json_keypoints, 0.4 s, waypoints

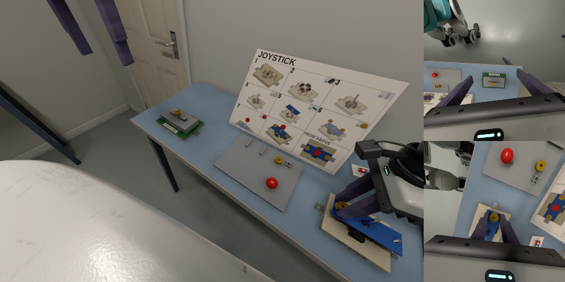R 395 -204 66, 0 0 -100, 100 2 0, 33. L 355 415 330, 0 0 -100, 0 100 0, 128. Base. Camera 140 35 445, 59 30 -75, 45 -89 0
{"right": {"points": [395.7, -203.5, 185.8, 368.6, -204.2, 65.9, 421.9, -202.9, 65.7]}, "left": {"points": [354.7, 415.2, 449.7, 354.5, 489.1, 329.7, 354.8, 341.1, 329.8]}, "base": [0.0, 0.0, 0.000]}

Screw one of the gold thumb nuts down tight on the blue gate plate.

{"right": {"points": [395.2, -202.6, 185.7, 377.9, -223.3, 65.8, 412.1, -182.4, 65.7]}, "left": {"points": [354.7, 415.2, 449.6, 354.5, 489.1, 329.5, 354.8, 341.1, 329.7]}}
